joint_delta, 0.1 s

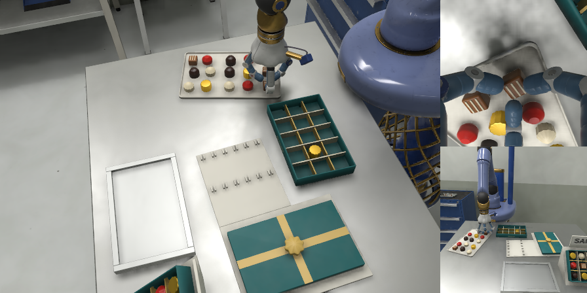R joints -3 26 4 127 -4 27 -13, 419 43 921, 0 0 -100, 91 41 0, 23, tips 0 -19 133, 17 9 132, -17 10 132. Torso joints 595. Camera 581 743 1657, -2 -58 -82, -99 12 -6

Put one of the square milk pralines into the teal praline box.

R499477504499503523500485t500504497i495498497m504498498
